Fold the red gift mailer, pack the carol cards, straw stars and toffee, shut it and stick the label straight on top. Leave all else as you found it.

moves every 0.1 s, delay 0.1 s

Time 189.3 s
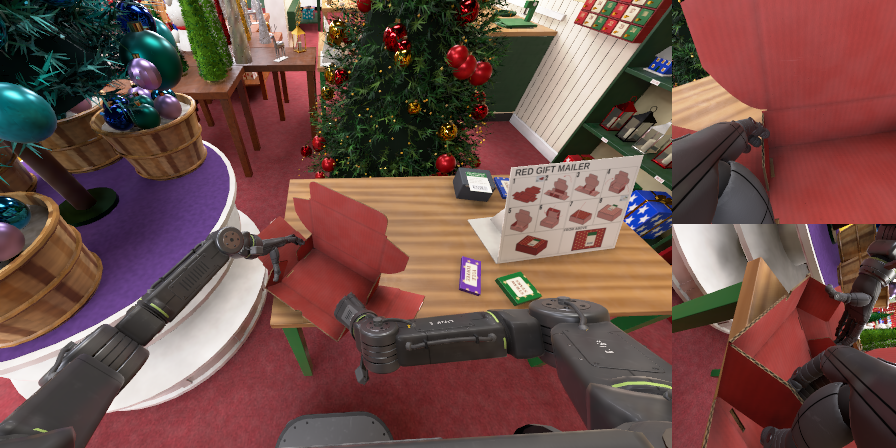C549 R511656310531587539418504557012t513526604i517550605m504550605r490549602l477550592e590601281 L468655347551581471459493409080t513532589i517390589m503389591r489389587l474395571e410607271 E497549

Rt500504500i500495500m500496500r500495500l500495500
Rt500504500i500495500m500496500r500495500l500496500 Li488517508
Rt500504500i500495500m500496500r500497500
Rt500504500m500496500
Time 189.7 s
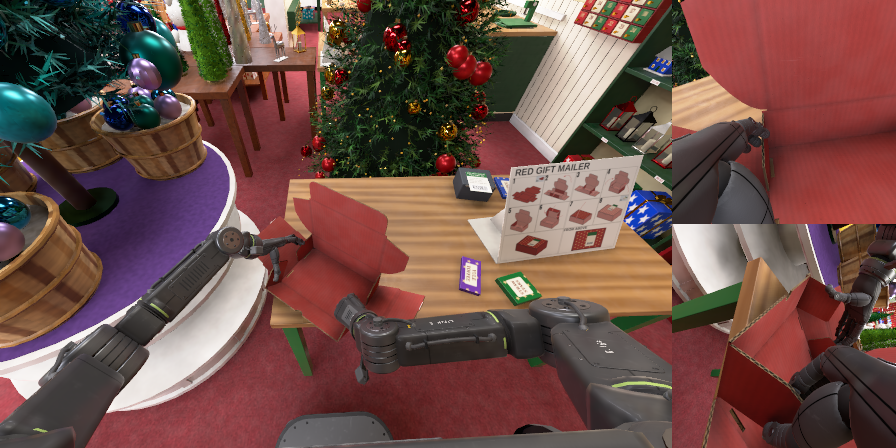C549 R511656310531587539418504557003t513530604i517544606m504545605r490543602l477544592e590601281 L468655347551581471459493409080t513532589i518390589m503389591r489389587l474395571e410607271 E497549

Rt500505499i500496499m500500499r500496500l500496500
Rt502521490i499487494m500496497
R501502503495500503500t505535479i498479489m500492495
R503504506490500507500t506539473i497476485m501490494r501493496
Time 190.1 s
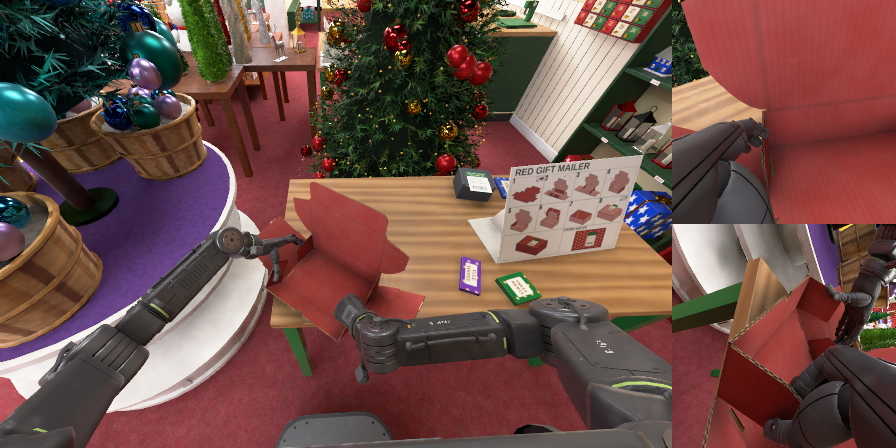C549 R511656310531587539418504557000t513532604i518543606m504543604r489540603l477541592e590601281 L468655347551581471459493409080t513532589i518390590m503389591r489389587l474395571e410607271 E497549

R505506509485501510500t506537474e514484504
R507507511482501512500t506538474i497474485m502489494r502493496
R507508511481501513500
R507508511481501513500t507537474i497473484m502488494r501499500 Li489518507
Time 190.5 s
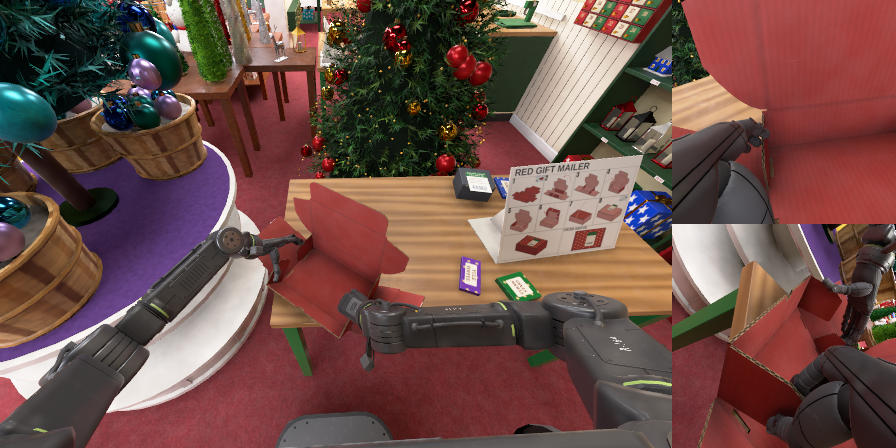C549 R512658312522594526418504557000t512534603i518543606m502543604r490535600l477540592e594597282 L468655347551581471459493409080t513532589i517390590m503389591r489389587l474395571e410607271 E497549

R507509510481501513500r500501501
R507509510481501513500
R506510509484501511500 Li490515506
R505510508489501508500m500487492l501498499 Li490514506
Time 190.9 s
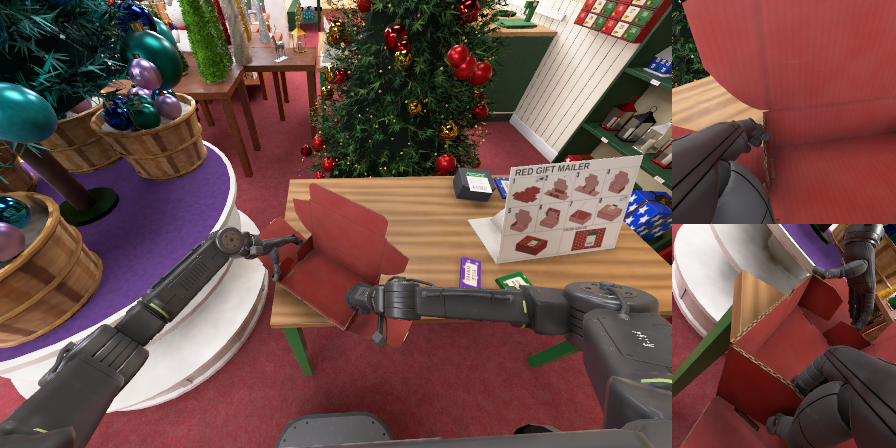C549 R514661315505600501418504557000t513534603i518543606m505544605r490535601l477540592e599590283 L468655347551581471459493409080t513532589i517393591m503389591r489389587l474395571e410607271 E497549

R505510507 Li490513506
R504510505 Li490512506
R504509504 Li490512506
R503509503l498500500 Li490512506
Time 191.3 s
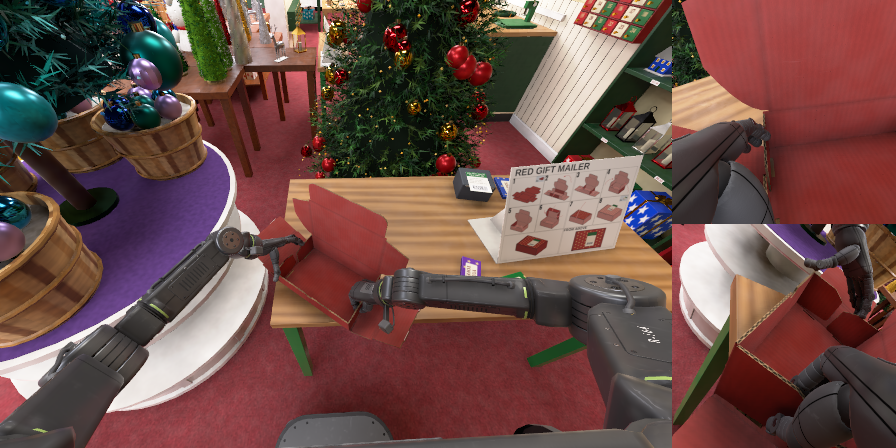C549 R515664317499600493418503557000t513534603i518543606m503544605r490536601l478539591e599589284 L468655347551581471459493409080t513532589i517392591m503389591r489389587l474395571e410607271 E497549

L500509498498500500500
L500512498501500498500i490512505
R502504501t507537474m501486492r500501501 L500514498503500496500i490511505
L500514498504500495500
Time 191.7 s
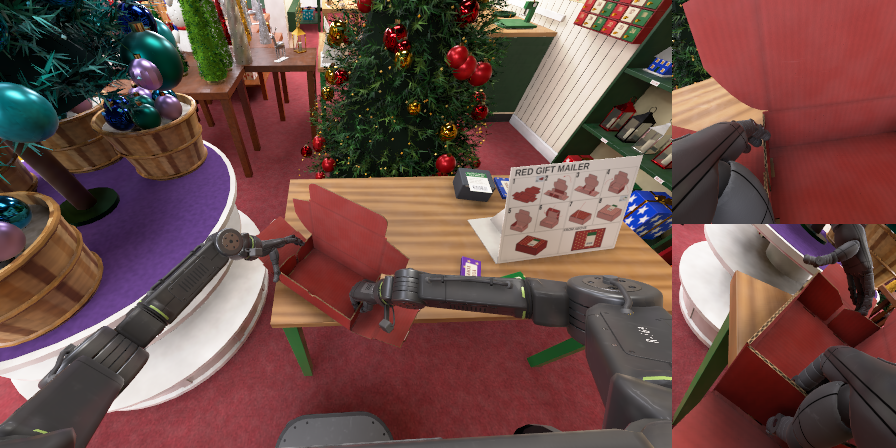C549 R516665318499600493418503557000t512534603i518543606m503544605r490535601l477540591e599590284 L468656348553580474459498409080t513532589i517392591m503389591r489389587l474395571e410609269 E497549

L500514498504500495500
L500514499503500496500i491510505
L500512499501499498500
hold
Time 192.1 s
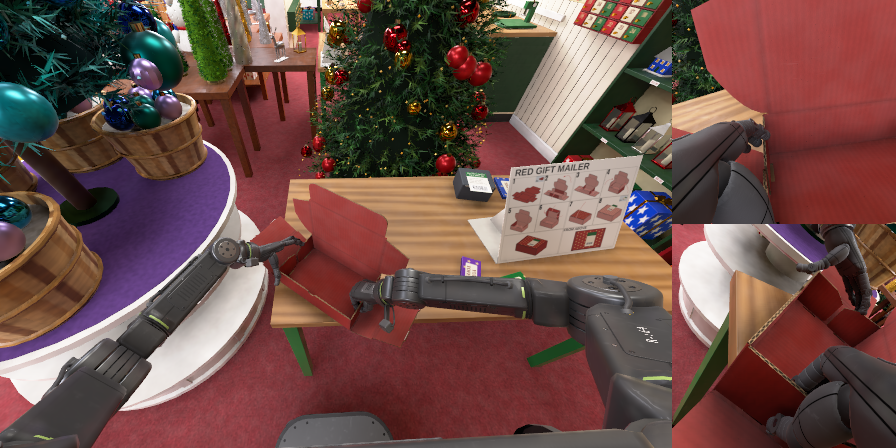C549 R516666318499600493418503557000t512534603i518543606m504544605r490536601l477540591e599590284 L468658348559578481459509409080t514532589i517391591m503389591r489389587l474395571e412611266 E497549

Rt508537474m501485490r499502501 Li491510505
hold
Lt498499501i491510504
Rt506533480i497476487m501487492
R502502501t502515494i499490496m501494497r500501500 Lt497499500
R501500501t500499500i500501500m499500500l500501500
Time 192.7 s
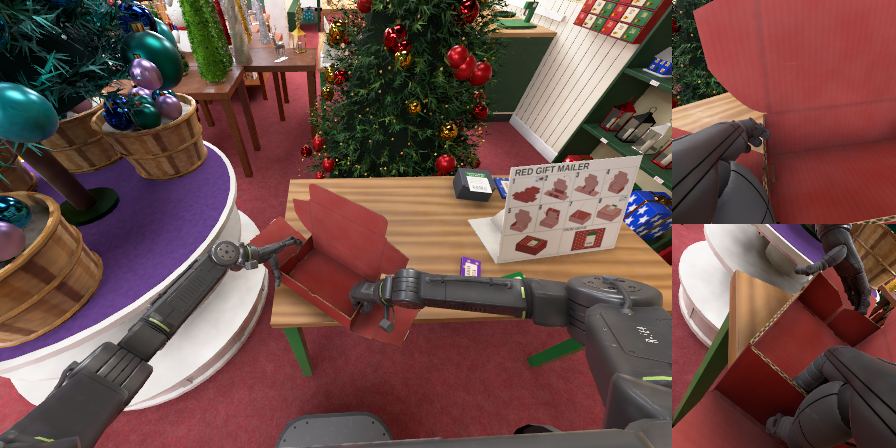C549 R516666318499600494418503557000t512534603i518543606m504544605r490536601l477540591e599590284 L468658348560578482459510409080t514531589i517390590m503389591r489389587l474395571e412611266 E497549

Rm499501500
Rt500499500i500502500m500502500r500502500l500501500 Lt496499501
Rt500499499i500502499m500502499r500503500l499502500
Rt500496499i500504499m500505499r499507501l499504500 Li491510505
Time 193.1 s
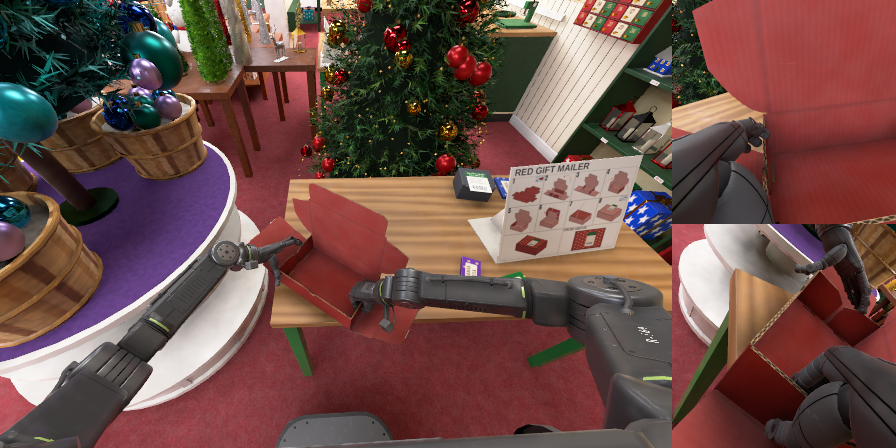C549 R516666318500600494418504557002t512531603i519546606m503547605r490537601l477542591e599590284 L468658348559579482460510409080t513531589i517390590m503389591r489389587l474395571e411611266 E497549

R500500500t500490500i500512499m500511499r499521502l499520500
R500499500t500485502i500519499m500515500r499526501l500520500 Lt497500500
R500486499503502501500t500483501i498522498m501517499r500532498l500519500 Li491510505
R501469498507505503500t500482501i499516500m500515500r501520499l501515500
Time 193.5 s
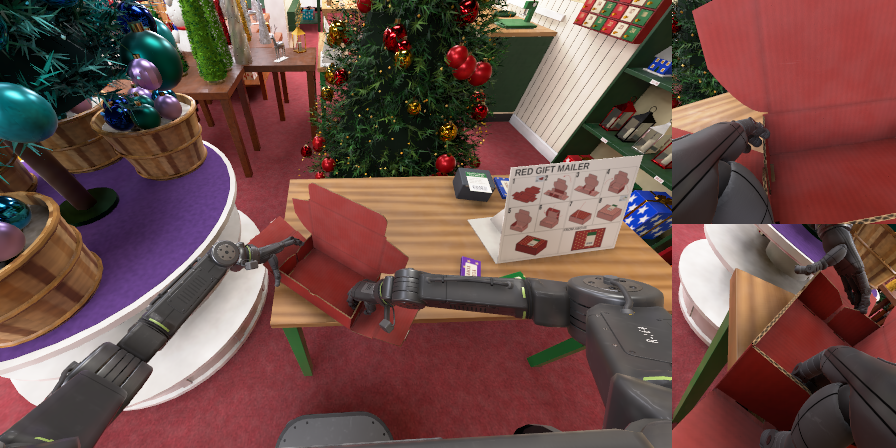C549 R516664318500600494418503557034t512517604i518565604m503563605r489564602l476563592e599590284 L468658348560578483460511409080t512531589i518390590m503389591r489389587l474395571e411612266 E497549

R510457494512507505500i499507501r501509500
R522454489515509507500t500495500i500501501m500504501r500500501l501504500
R533458483517510508500l500502500
R539462478517510507500
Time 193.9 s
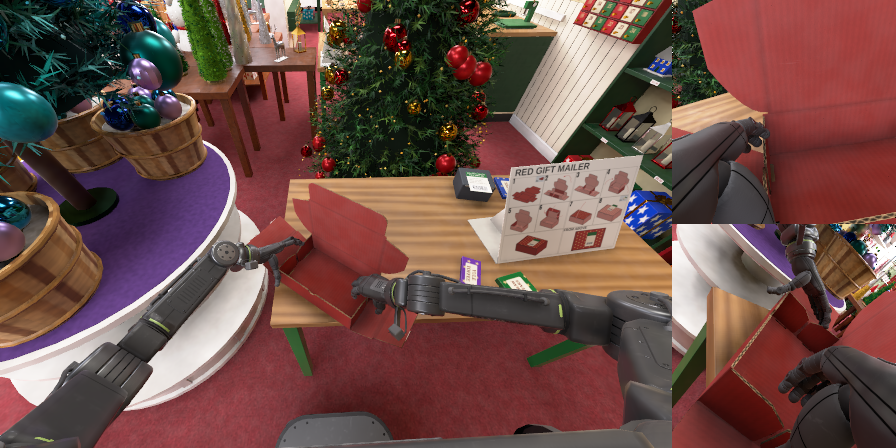C549 R522649315493599511425488564053t512506605i517572605m503572605r489573602l477572592e610586272 L468658348560578483460511409080t511531589i518390589m503389591r489389587l474395571e411612266 E497549

R543470473516509506500
R545478469514509505500 Lt499500499i491510505
R546493466511507504500
R546508465508506502500 Lt500500499
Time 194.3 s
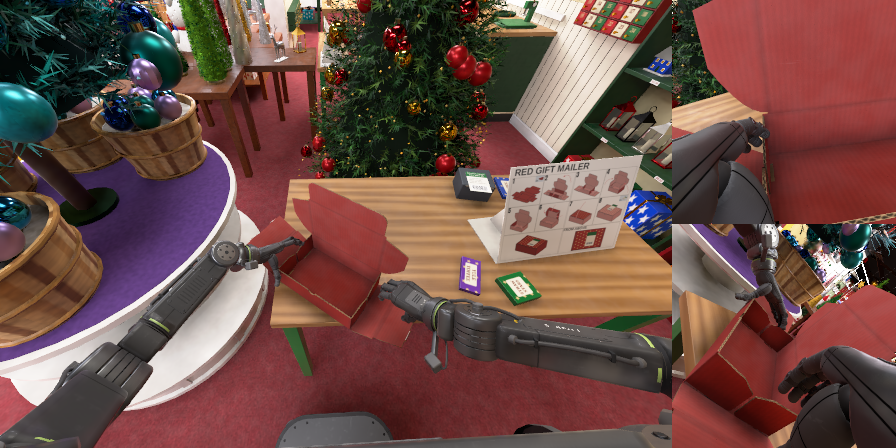C549 R537641306489595529433471569052t512507604i517571605m503572605r489572602l477574592e622577253 L468659348560578483460510409080t512531589i517390589m503389591r489389587l474395571e411612266 E497549

R545521466506504501500
R542528469505503500500
R529535479505500503500 Li492510506
R513541490506498507500e496518495 Lt500500501
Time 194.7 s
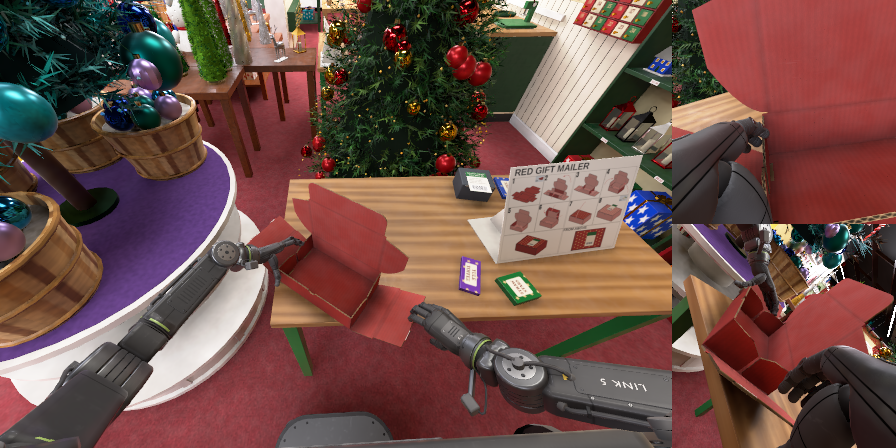C549 R551649296488592536437465569052t512507604i517571605m503572605r489572602l477574592e626570244 L468659348560578483460510409080t513531588i517389589m503389591r489389587l474395571e411612266 E497549

R502534498505498507500e494523500 Li492511506
R498520500 Lt499499501
L500506499
hold
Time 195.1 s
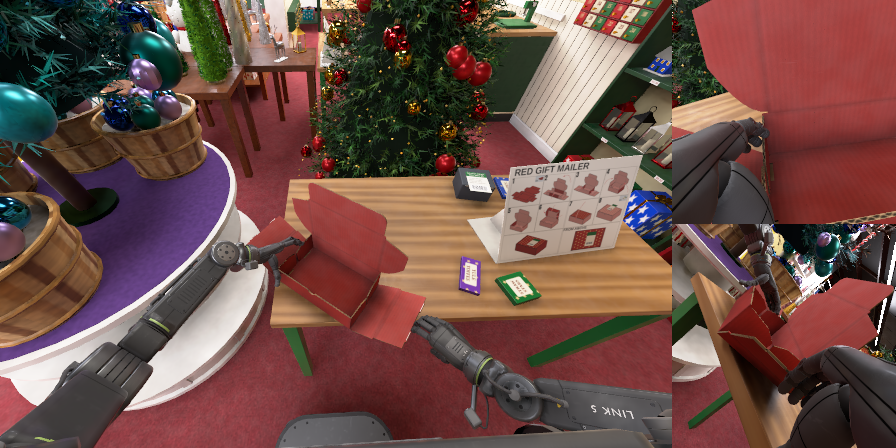C549 R552658295482590540438457566051t512507604i517571605m503570605r489572602l477574592e624576244 L467659348560578483460510409080t512531589i517389589m503389591r489389587l474395571e411612266 E497549

Rm501503500 Li492512506
Ri501501500
R497504504499499499500 Li493512507
R496508508m501504500 Lt501500500
R490498514497499497500
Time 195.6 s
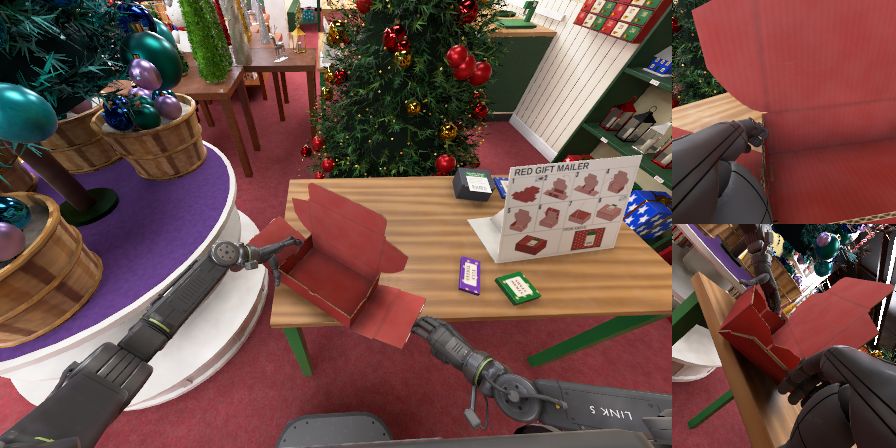C549 R551659295481590540438457566050t512507604i518570605m503569605r489572602l477574592e624576244 L467659348560578483460510409080t512531589i516389589m503389591r489389587l474395571e411612266 E497549

R481482519493500493500i501502500m501506501 Li494513507
R470468524490500490500i500503500 Li494514507
R461464527488499489500i500502500
R456469528490497492500i499500500m500499500 Li494514507
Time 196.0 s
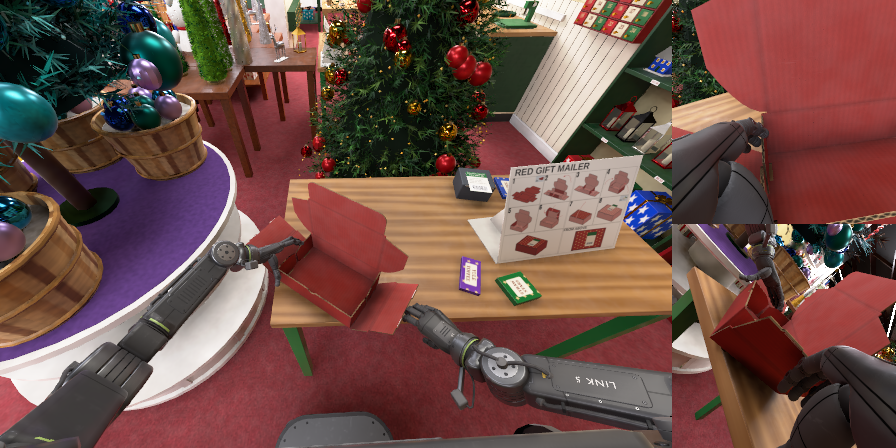C549 R544651303490594532436469570054t512507604i518573605m504574606r489572602l477574592e623577249 L468659348560578483460510409080t513531589i517389589m503389591r489389587l474395571e411612266 E497549

R453478528493495496500 Li494514508
R454488529494495498500m499498500
R455493530495495498500e473521545
R462497526494496497500e474514543 Li494515508
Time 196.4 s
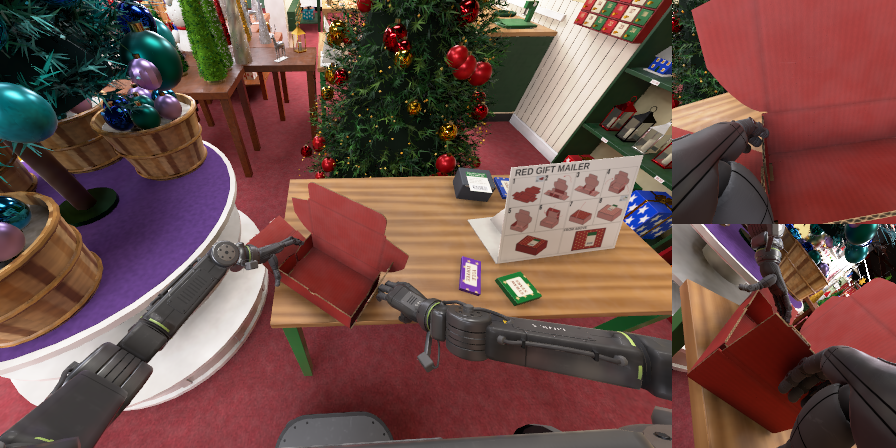C549 R528645312493597524431478568053t512507604i517572605m503572606r489572602l477574592e616585263 L468659348560578483460510409080t513531589i517389589m503389591r489389587l474395571e411612266 E497549

R471500520493496497500 Lt499500501
R481503514493496496500 Li494515508
R487505511493496496500i501502500m500502499 Lt499500500
R488507510492496495500i501505500 Lt498500500
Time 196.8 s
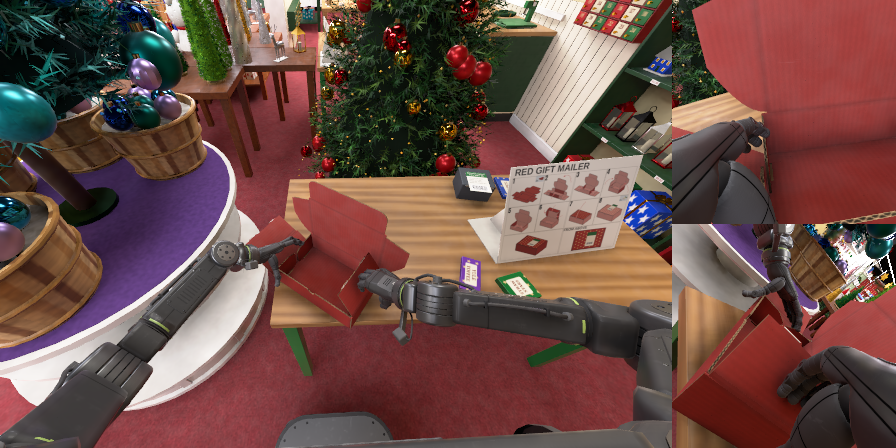C549 R521646318496598517427485567049t512507604i517567605m503570605r489572602l477574592e610586272 L467659348560578483460510409080t512531590i518389589m503389591r489389587l474395571e411612266 E497549

R488509510492496495500i501507501m501502500 Li493515508
R487511510492496495500i501509501
R487513510493496495500i502511501 Li493516508
R489516509494496496500i502511500 Lt501500499
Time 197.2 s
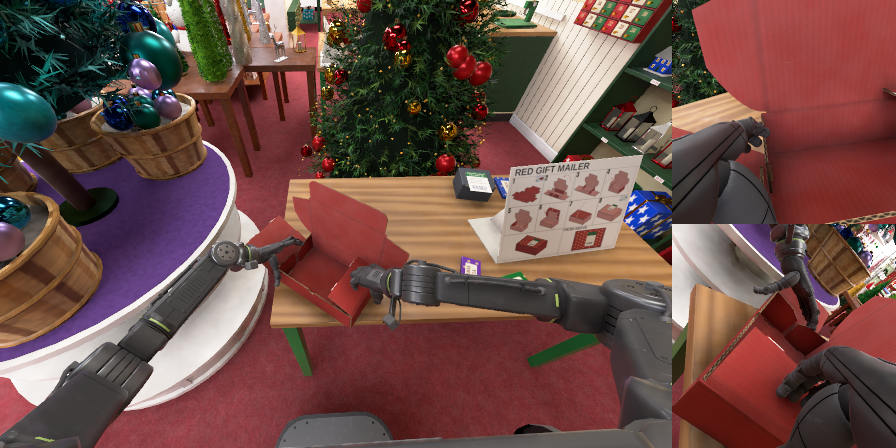C549 R517649321501600507423497563051t512507604i518569606m504572605r489572602l477574592e603586282 L468659348560578483460510409080t510531589i518389589m503389591r489389587l474395571e411612266 E497549

R491518507496496498500
R493520505497498500500i500505499
R495522504i499498500m499501501 Lt501499500
R497522502499500500500i499495500 Li492516508
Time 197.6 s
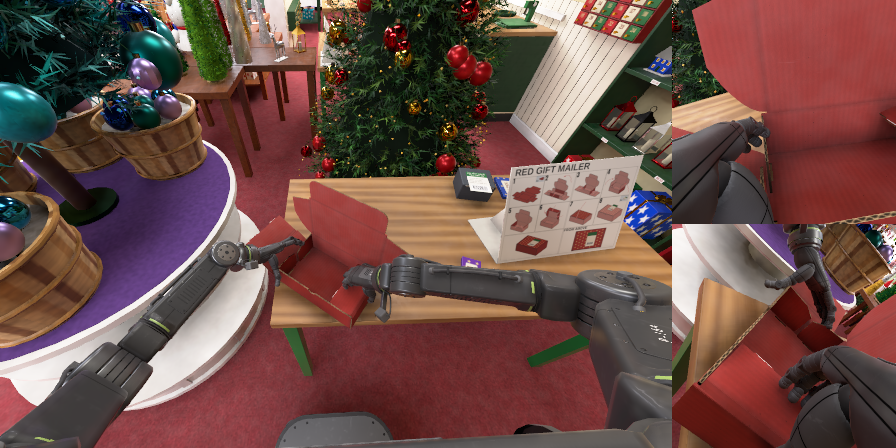C549 R514655323502600503421500561055t512507604i518577605m504571605r489572602l477574592e599588285 L468659348560578483460510409080t513531588i519390589m503389591r489389587l474395571e411612265 E497549

R501521500i499495500
R501515498
hold
R501503499
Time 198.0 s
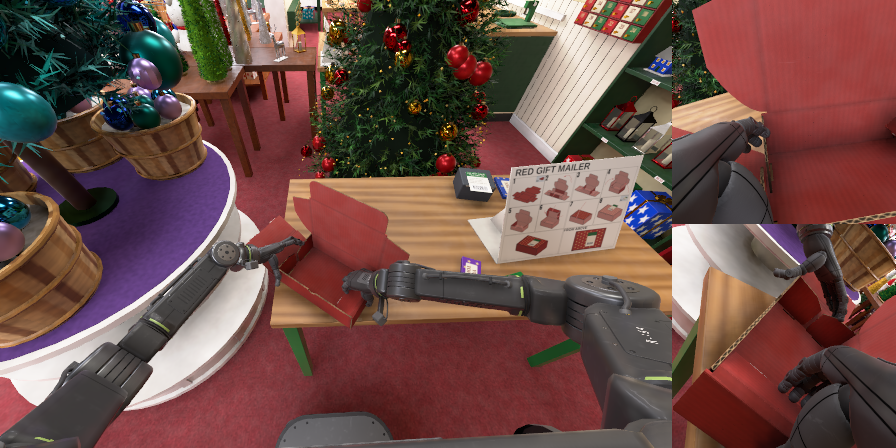C549 R514660323502600502421500561053t512507604i517572605m503572605r489572602l477574592e598591284 L468658348560578483460510409080t514531588i518390589m503389591r489389587l474395571e411611265 E497549

hold
Rm501499500 Li492517509
R500501500t501501500m501500500r500499500 Li491517509
R500504501t501505500r500495500l500496500
R501509503 Lt498499501
R502512503t500505500r500495500l500496500
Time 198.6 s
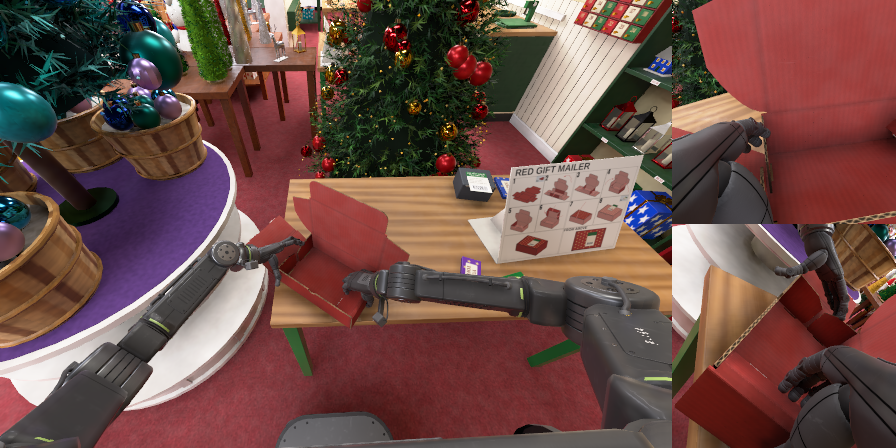C549 R514661323502600503421500561052t513508604i518572605m504573605r489571602l477572592e598591284 L468658348560578483460511409080t514531588i518390590m503389591r489389587l474395571e411612265 E497549

R503511501t500501500i500498500r500500501
R504509499t500507499i500495500m500498499r500499500 Lt498499501
R504508498t500507499
R504507497t500507499i500495500m500497500r500499500l500498500
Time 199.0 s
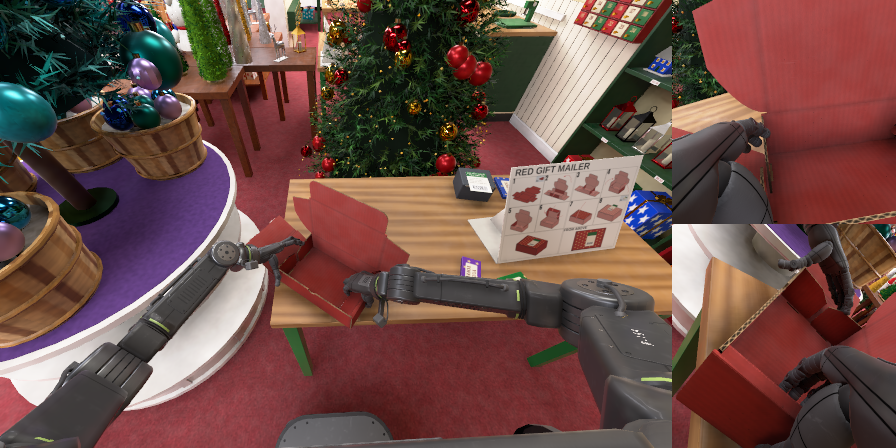C549 R515664324502600503421500561047t513512604i518570605m504572605r489569602l477568592e597592284 L468658348560578483460511409080t513531589i518390590m503389591r489389587l474395571e411612265 E497549

R504505497t500506500i500495500m500497501r500499500l500497500 Li491518508
R504502497t500506500i500495500m500496500r500498500
R504500497t500507500i500493500m500496500r500499500l500497500
R504498497t500507499i500492499m500495499r500499500l500497500
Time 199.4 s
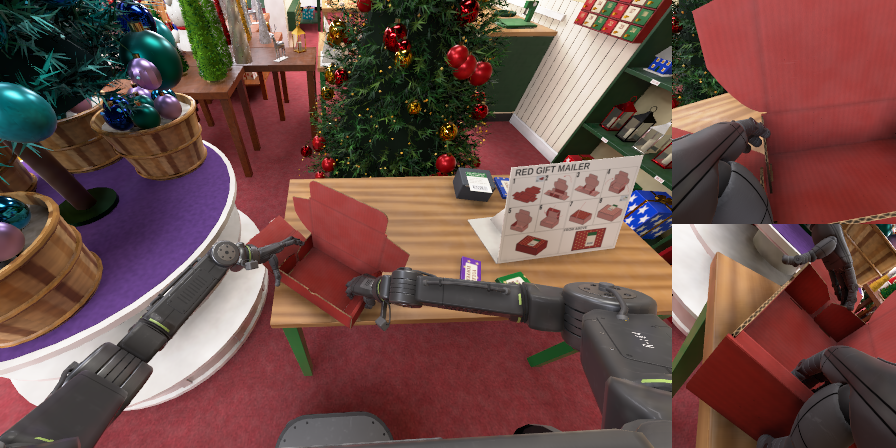C549 R517666323502600502421500561035t513520604i518566605m504568605r489567602l477566592e598592282 L468658348560578483460511409080t512531589i518390590m503389591r489389587l474395571e411612265 E497549

R503496497t501507499i500491499m500495500r500498500l500497500
R503495498t501508498i500490498m500495499l500496500
R503495498t500508498i500490499m500495500r500498500
R502495498t500509497i500491498m500495499r500498500l500496500 Lt500500501
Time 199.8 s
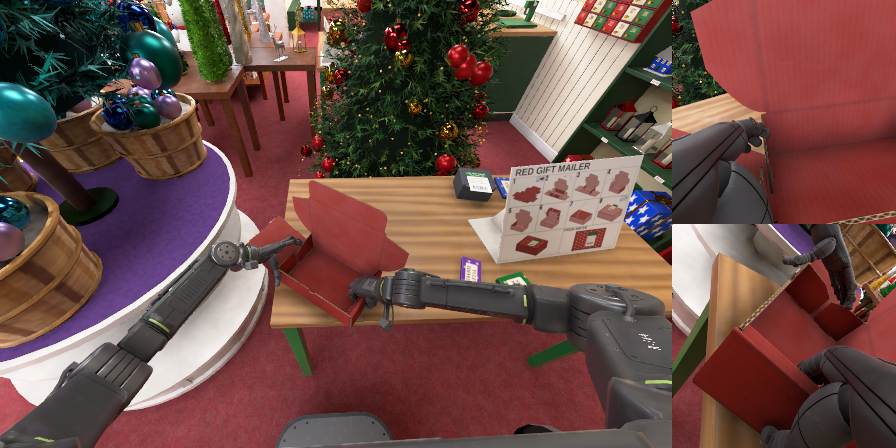C549 R518665322502600502421500561022t513526603i518560605m504562604r490565602l477561592e600591281 L468658348560578483460511409080t512531589i518390590m503389591r489389587l474395571e411611265 E497549

R502495499t500509497i499491498r500498500 Li491518508
R501495499t501509498i499491498m500496500r500498500l500497500
R500496500t501509498m500497500r500498500 Lt499500500
R499497500t501510497i500492498m500497500r500498500l500498500 Lt501500499
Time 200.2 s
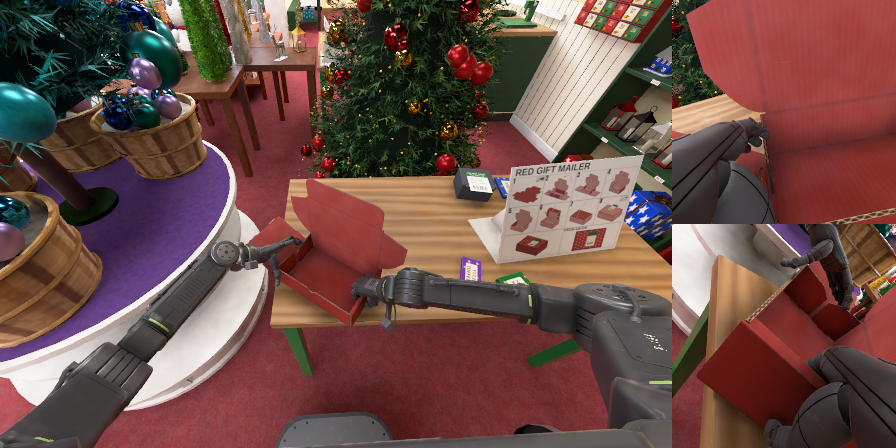C549 R519663321503600502421501561011t513531602i517554604m504557604r490563602l477558592e601591281 L468658348560578483460511409080t512531590i517389589m503389591r489389587l474395571e411611265 E497549

Rt501512496i500492498m500496499r500497500l500497500 Lt501500499
Rt501514495i500491497m500496499l500497500
R498499501t501515494m500496499r500497500l500497500
Rt502516493i500492497r500497499 Li493519509
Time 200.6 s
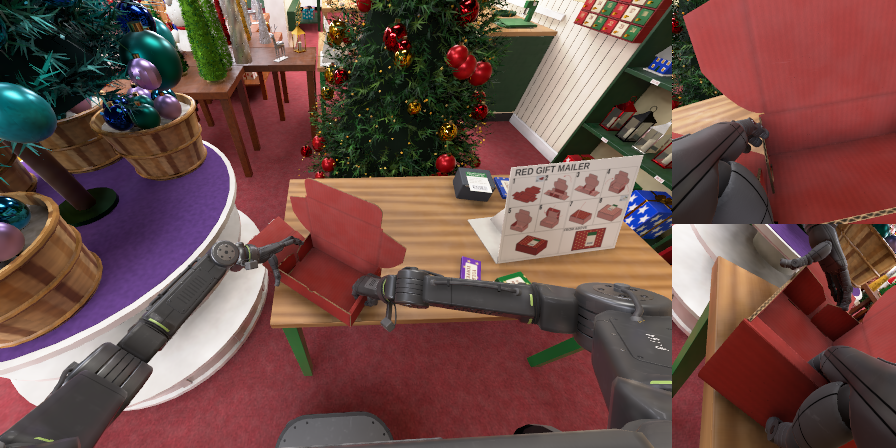C549 R519663321503600502421501561006t513533602i517550604m504553603r490560602l477555592e600591281 L468658348560578483460511409080t512531589i517389589m503389591r489389587l474395571e411612265 E497549

Rt502517493i500490497m500497500r500497499l500498500
Rt502519492r500497500
Rt502518492m500497499
R497501501t501508497i499496498m500499499r500501500 Li494519509
R496504502t500500499i500500499m500501500l500501500
R496506502t500499500i500502500m500502500r500503500l500502500 Lt501500500
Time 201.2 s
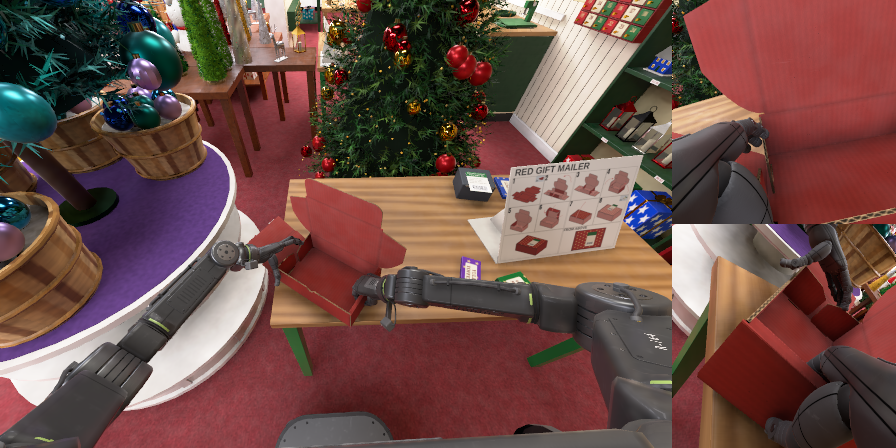C549 R518663322503600502421501561007t513531603i517550604m504551603r490557601l477553592e600591281 L468658348560578483460511409080t513531589i517390589m503389591r489389587l474395571e411612265 E497549

R497507501t500500499i500503500m500503500r500503500l500503500
R498506500t500502499i500501500r500501500
Rr500499500 Lt499500500
Rt500505499r500497500 Lt498500500
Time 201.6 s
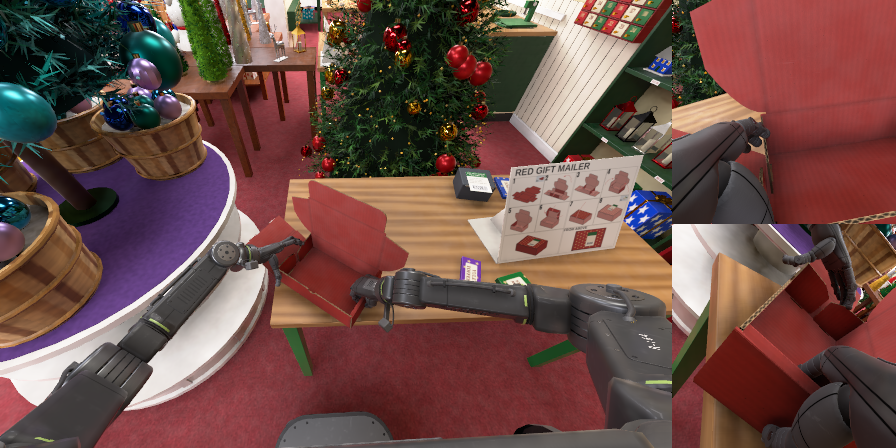C549 R518665322502600502421500561015t513526603i518553604m504554604r490558601l477556592e599592281 L468658348560578483460511409080t515531589i518390590m503389591r489389587l474395571e411612265 E497549

Rr500496500
Rt501507498 Lt498500500
R500500500t500501500i500504501m499502502r500501501l500498500 Lt498500500
Rt500498501m499498502r500497501l500494500 Lt498500500
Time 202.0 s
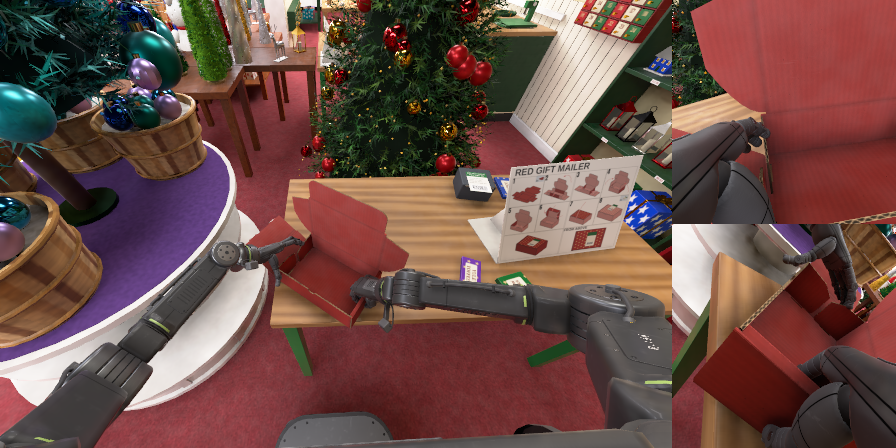C549 R518665322502600502421500561015t513527604i518554604m504555604r490555602l477555592e599592281 L468658348560578483460511409080t513532589i518390590m503389591r489389587l474395571e411612265 E497549

hold
R501499499t501511497i500495499m500498499l500500499 Lt498499500
Rt503528488i499486496m501495497 Li492519509
R502497499t506539477i499479492m501491495r500493497
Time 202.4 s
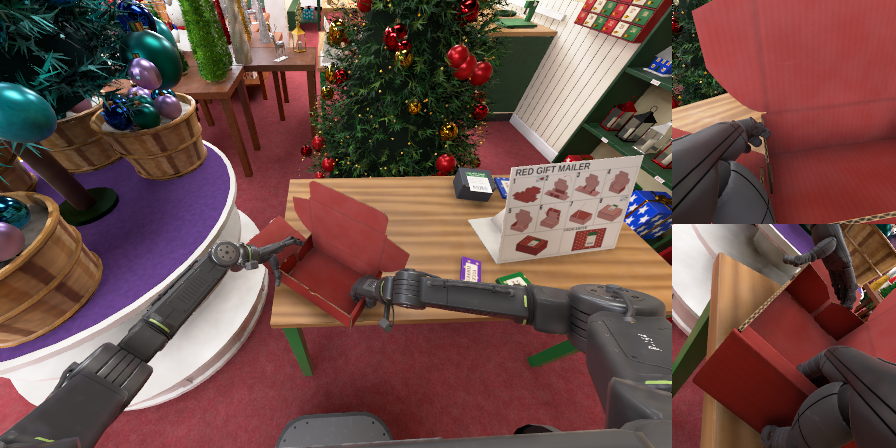C549 R518665322503600502421501561010t513530603i518551604m503553604r490553603l477553592e599592281 L468658348560578483460511409080t513531588i518390590m503389591r489389587l474395571e411612265 E497549

R500496500t505536477i499483492r501491497l500498500
R499496501t505533479i499481491m500491496r501494498l500498500e501495503
R499496501m500490496
R499496501r500494498l500498500
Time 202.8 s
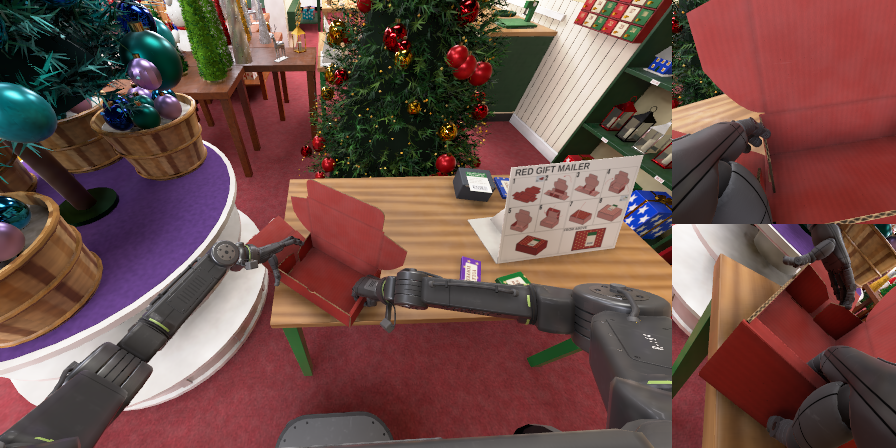C549 R519664322502600502420501561003t513534602i520549603m504551603r490552602l477553592e600591282 L468658348560578483460511409080t512531588i518390590m503389591r489389587l474395571e411611265 E497549

Rt505533478
Lt500500501
Rr501494498l500497499 Li492518508
Lt501500501
hold
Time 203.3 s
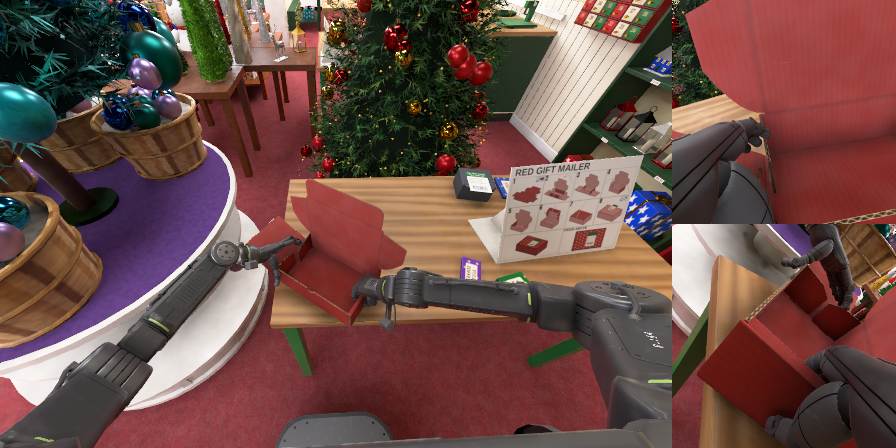C549 R518664322503600502420501561003t514534603i521549603m504550604r490551602l477552591e600590282 L468658348560578483460511409080t511531589i518390590m503389591r489389587l474395571e411611265 E497549

Li491518508
hold
R499502500
R499506500 Lt501500499i491517508
R499509500i496482491l501498500
R499510500
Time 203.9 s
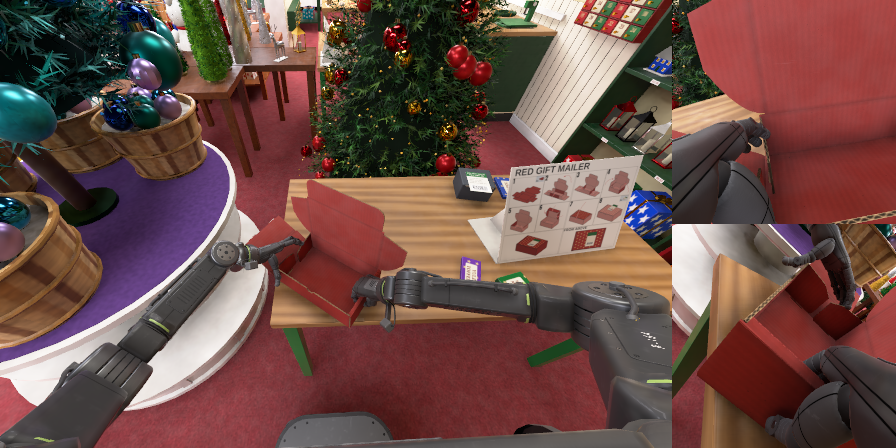C549 R518665322502600502420501561003t514533603i520549603m504550604r490551602l477551591e599591282 L468658348560578483460511409080t513531589i518390590m503389591r489389587l474395571e411612265 E497549

R499508500
R500508501
R500508501500500500500
hold
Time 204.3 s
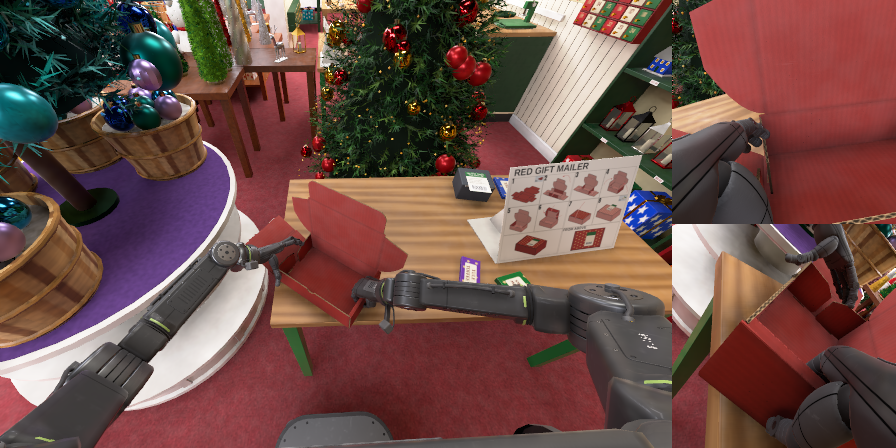C549 R518666322502600503420500560003t513533603i517548603m503550603r490550602l478551592e599592282 L468659348560578483460511409080t513531589i517390590m503389591r489389587l474395571e411612266 E497549

Rt506535476i500483492m500493497l500498500 Li492517508
hold
Li493517509
hold
Rt504523488i503489496m501495498r500497499l500499500 Lt499500501
Rt501504499i501498500m500499500r500499500l500499500 Li493517508
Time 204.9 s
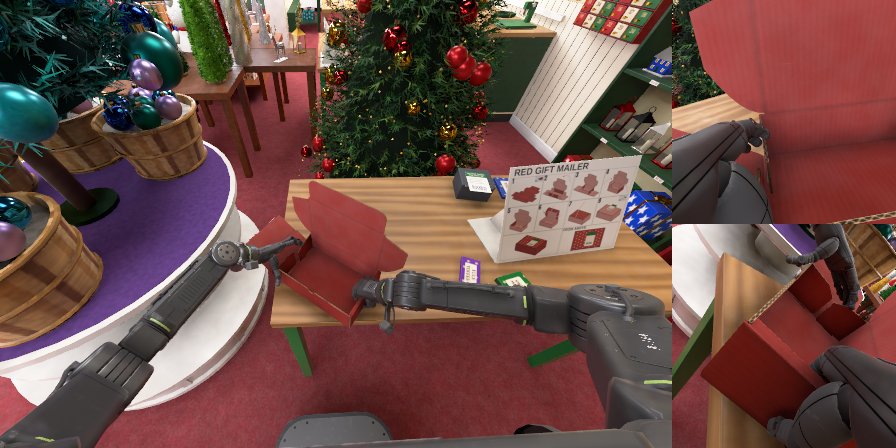C549 R518666322502600503420500560003t512533602i514549603m503550603r490550602l477551592e599592282 L468658348560578483460511409080t513531589i517390590m503389591r489389587l474395571e411612266 E497549

Rt500499500i499501500m500501500r500501500l500501500
Rt500499500i498502500m500502500r500502500l500502500 Lt499499500
Rt500499499i499502500m500503500r500503500l500503500
Rt500499499i499502500m500503500r500503500l500503500
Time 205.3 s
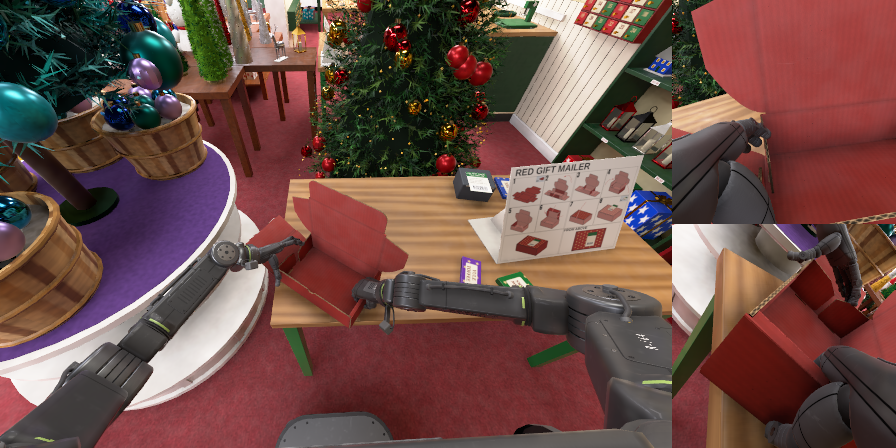C549 R518668322502600503420500560009t512530603i513551603m503552603r490552602l477553592e599592281 L468658348560578483460511409080t513531589i518391590m503389591r489389587l474395571e411612265 E497549

Rt500492501i500508501m500506501r500506500l500508500
Rt500489501i502511501r500506500
Rt501492501i503510501 Li491516507
Rt501497501i503503501m501501501
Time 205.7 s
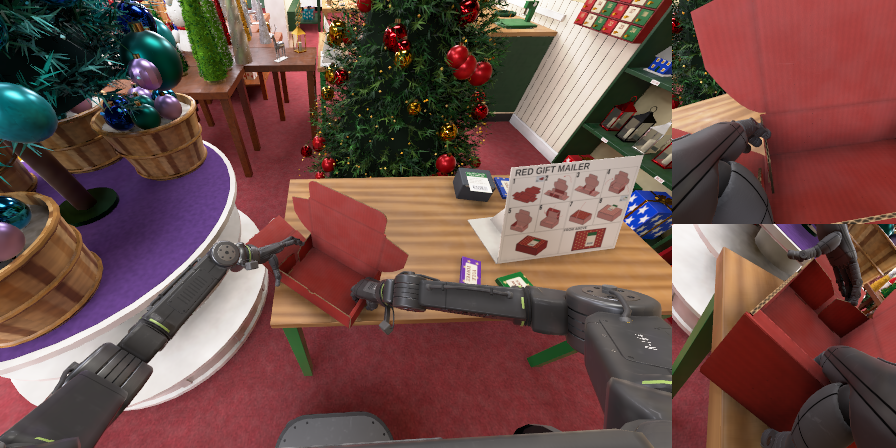C549 R518668322502600503420500560027t512521604i515562605m503558604r490559602l477560592e599593282 L468658348560578483460511409080t513531589i518391590m503389591r489389587l474395571e411612265 E497549

Ri502498501 Li491515507
Ri502496501m501500501 Lt498500500
R500499500i501497500 Li491515507
R500497500
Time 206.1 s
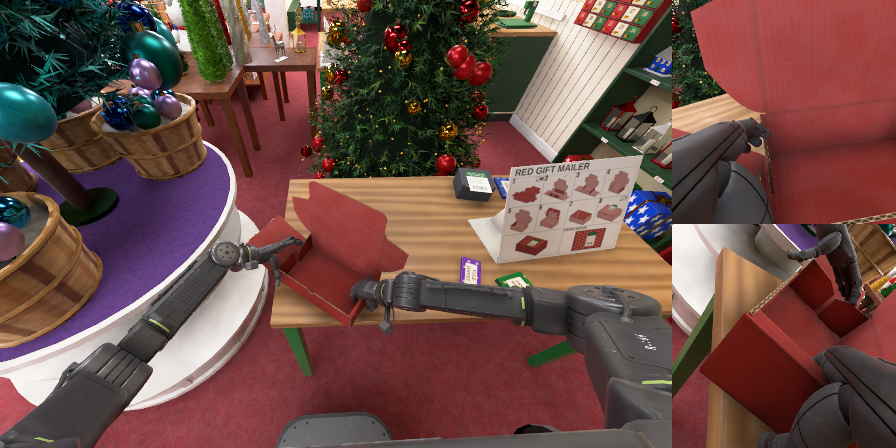C549 R518668322502600503420500560027t513520604i517560606m504559606r490560602l477561592e599592281 L468658348560578483460511409080t513531589i518391590m503389591r489389587l474395571e411612265 E497549

R500491500
R500481500m499499500
R500471500
R499462500 Li491514506
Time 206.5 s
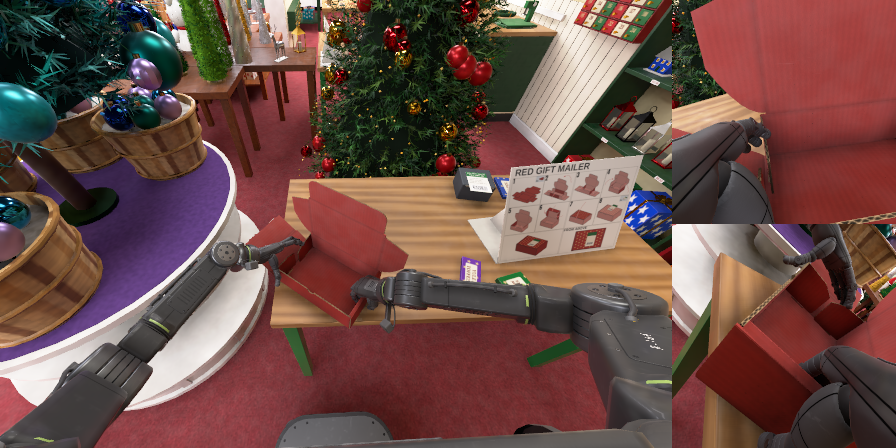C549 R518664322502600502420500560026t513520604i518559605m503560606r490560602l477561592e600591282 L468658348560578483460511409080t512531589i518391590m503389591r489389587l474395571e411612265 E497549

R499458500m500499499 Lt500499500
R500459500
R500467500 Li491514507
R500480500
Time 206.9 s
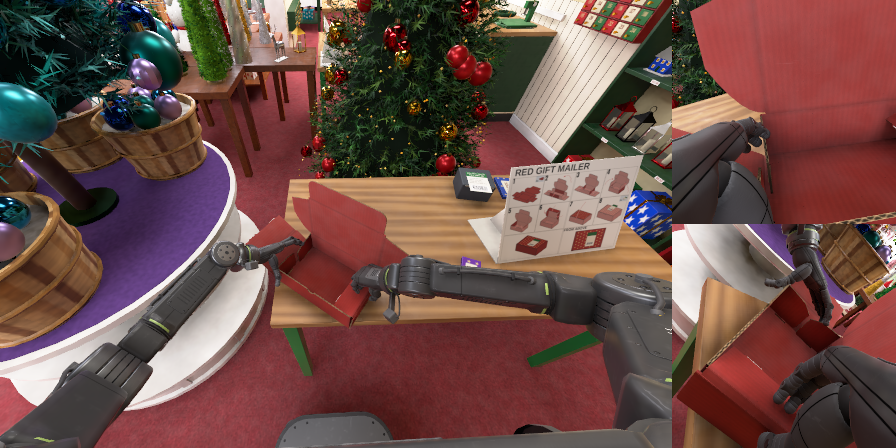C549 R518649322502600503420500561026t513520604i518559605m503559605r490560602l477561592e604584283 L468658348560578483460511409080t514531588i518390590m503389591r489389587l474395571e411612265 E497549

Li491514507
Lt499500501
hold
Lt498500501
